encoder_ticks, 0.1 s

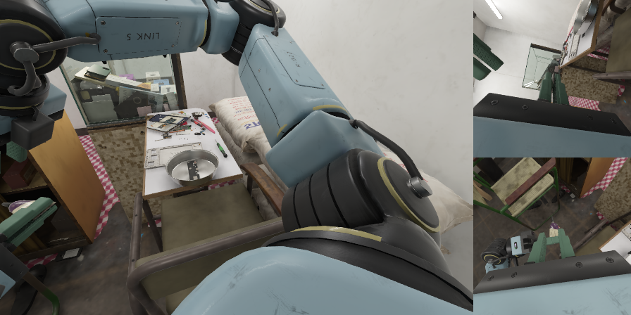R joints 125 48 -100 123 -96 71 63, 454 -148 942, 60 16 -78, 26 -97 0, 24. L joints 27 -8 -27 99 -115 54 46, 462 -151 836, 26 -97 0, 0 0 -100, 5. Torso joints 56. Camera 59 -79 1106, 36 -74 -57, -90 -44 0
3468,2593,905,3447,956,2861,2769,24,2352,1956,1746,3175,739,2668,2576,5,56

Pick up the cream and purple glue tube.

3484,2600,911,3447,1053,2905,2735,24,2365,1978,1723,3176,749,2645,2426,0,57
